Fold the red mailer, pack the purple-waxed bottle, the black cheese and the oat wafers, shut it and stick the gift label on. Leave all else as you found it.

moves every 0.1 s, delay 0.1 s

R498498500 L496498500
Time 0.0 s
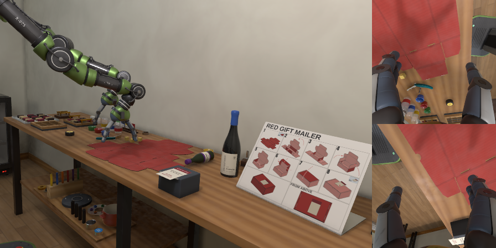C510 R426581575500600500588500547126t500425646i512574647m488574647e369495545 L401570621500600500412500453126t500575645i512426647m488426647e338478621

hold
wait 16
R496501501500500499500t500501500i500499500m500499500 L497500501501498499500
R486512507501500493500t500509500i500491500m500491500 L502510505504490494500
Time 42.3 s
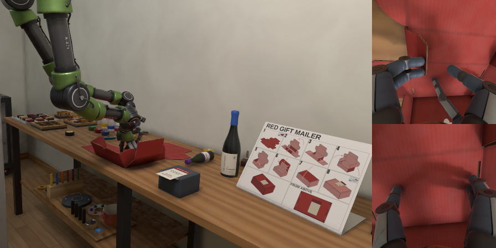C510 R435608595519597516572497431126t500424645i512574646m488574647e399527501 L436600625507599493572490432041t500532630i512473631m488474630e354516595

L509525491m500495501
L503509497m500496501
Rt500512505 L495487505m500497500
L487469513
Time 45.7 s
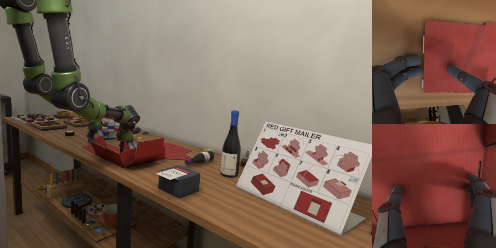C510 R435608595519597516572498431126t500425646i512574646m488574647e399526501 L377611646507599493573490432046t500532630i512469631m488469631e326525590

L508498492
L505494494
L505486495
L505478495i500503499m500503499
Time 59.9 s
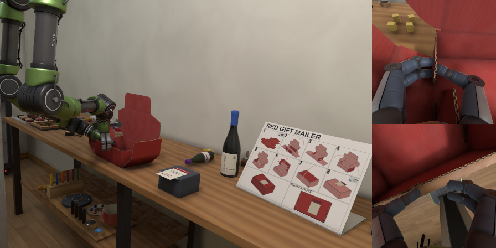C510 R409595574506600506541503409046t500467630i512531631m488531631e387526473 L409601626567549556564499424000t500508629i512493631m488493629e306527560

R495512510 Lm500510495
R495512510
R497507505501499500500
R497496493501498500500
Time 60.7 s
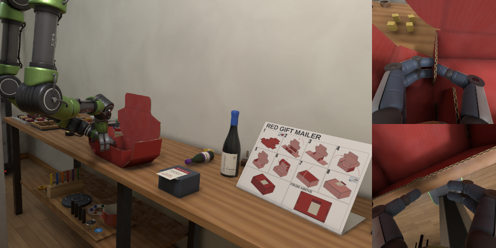C510 R407593572507599509545505411046t500468630i512531631m488531631e386526470 L409601626567549556564499424000t500508629i512493631m488493629e306527560

R545456478506486497500
R556463486505485497500
R562468493504485498500
R566472496503485498500 Li500511491m500509496
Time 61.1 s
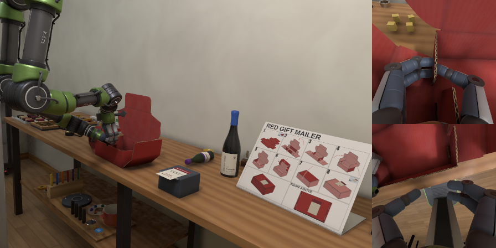C510 R419579565508598517557510418046t500467630i512531631m488531631e379525468 L409601625567549556565499424000t500508629i512493631m488493629e306527560

R568474496502485497500
R569479493505486496500
R569484489508488495500
R568492483513491495500
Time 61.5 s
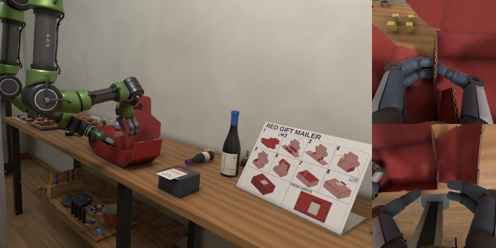C510 R440571564507597522570511429047t500467630i512531631m488531631e384527482 L409601625567549556565499424000t500508629i512493631m488493629e306527560

R568499479517494494500t500501500
R567504475519496493500
R564505475519497493500
R547504481514498494500
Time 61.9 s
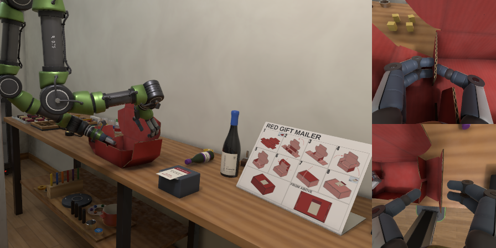C510 R462570559509592539576518438046t500468630i512531631m488531631e393528489 L409601625567549556565499424000t500508629i512493631m488493629e306527560

R527502489
hold
R502500499501500499500 Li500511491m500508497
hold
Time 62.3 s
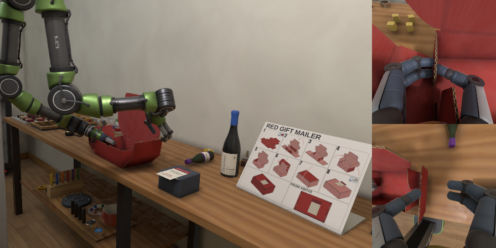C510 R474571555513586550578522442046t500468630i512531631m488531631e398527491 L409601625567549556564499424000t500508629i512493631m488493629e306527560

hold
R501518493502501502500
R502537488504501503500
R505556490506500506500
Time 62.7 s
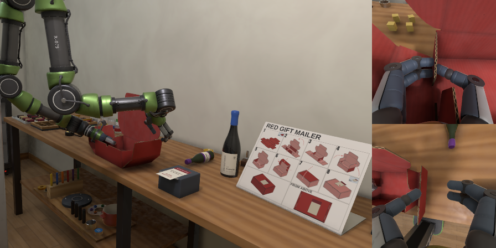C510 R474571555513585551578523442046t500468630i512531631m488531631e399527490 L409601625567549556564499424000t500508629i512493631m488493629e306527560

R507563499508497507500
R500556513508495508500
R490542524508495508500
R480519530507495507500
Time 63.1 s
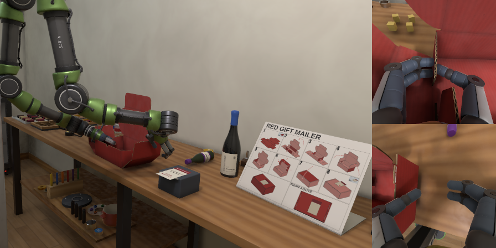C510 R475591555504581558578534447046t500468630i512531631m488531631e408526493 L409601625567549556565499424000t500508629i512493630m488493629e306527560

R474499531506496506500
R471486531506495505500
R469483531506495506500
R469485532508494507500
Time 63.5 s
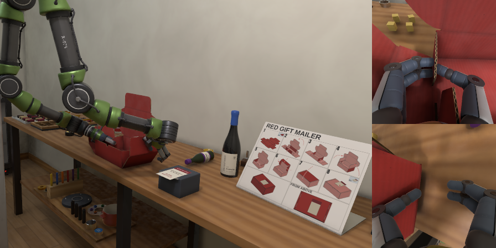C510 R469593563497578563577542452046t500468630i512531631m488531631e408526494 L409601625567549556564499424000t500508629i512493630m488493629e306527560

R469489533508494508500 Li500512490m500507498
R469494533508494508500t500499500
R470499532506495507500
R471505529502498504500
